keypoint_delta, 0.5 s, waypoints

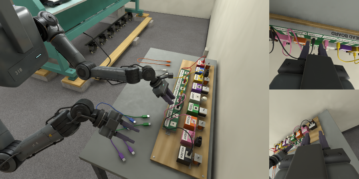R -6 535 305, 86 45 -22, -43 43 -80, 33. L 205 649 588, 66 70 -27, 38 0 93, 33. Base. Camera 734, 0 69 72, 100 0 0

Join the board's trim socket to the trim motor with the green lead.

R504503503498504506501500503 L427455506521474499499513520
